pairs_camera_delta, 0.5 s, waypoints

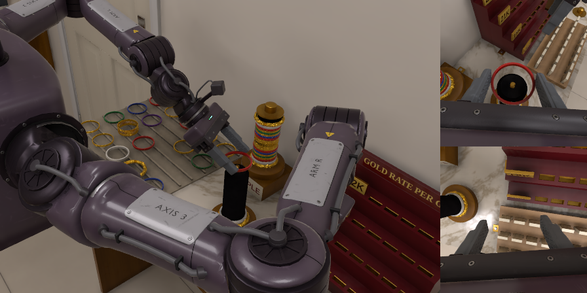R 175 149 853, -2 59 80, 78 52 -36, 78. L 38 25 941, 68 70 19, -36 56 -75, 66. Base. Camera 797, 5 -79 -61

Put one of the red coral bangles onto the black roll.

R: position x=+0 y=+0 z=+0 | L: position x=-4 y=+78 z=+60 grip=-2 | base forward=+0 left=+0 turn_left=+0.0
